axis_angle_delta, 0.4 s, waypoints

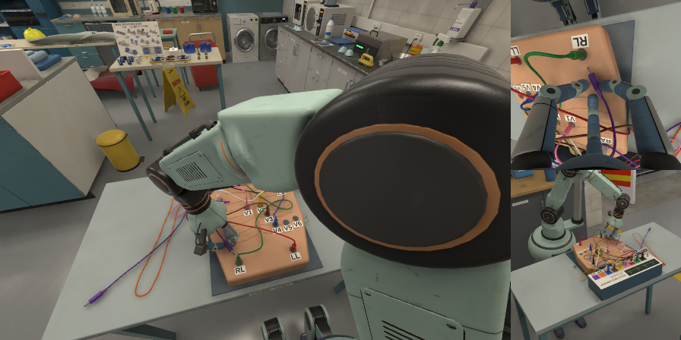R 291 222 85, -19 -26 -95, 56 76 -32, 18, tips 0 -20 147, 14 6 145, -15 3 145. Base. Head -13 46. Camera 56 192 587, 68 -16 -72, -22 -97 0

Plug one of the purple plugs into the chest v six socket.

position: 1.4 0.5 1.6; rotation: -0.52 0.48 -0.71 15.1; gripper: 2.3; thumb: 0.0 0.0 0.0; index: 0.3 0.3 0.1; middle: -0.3 0.6 0.1
head: 0.1 0.0
